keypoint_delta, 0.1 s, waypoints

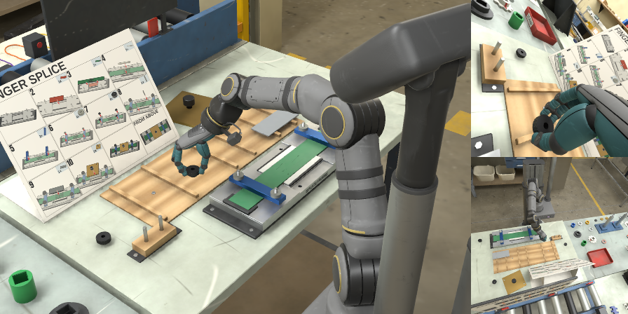R -114 870 1176, 0 100 1, -100 0 4, 22, tips 13 22 104, 20 56 105, 5 56 105. Base. Camera 953, -1 58 81, 100 2 0

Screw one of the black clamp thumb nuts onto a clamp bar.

R587494523485501498513501498t501511497i499495499m500493497 B500501500
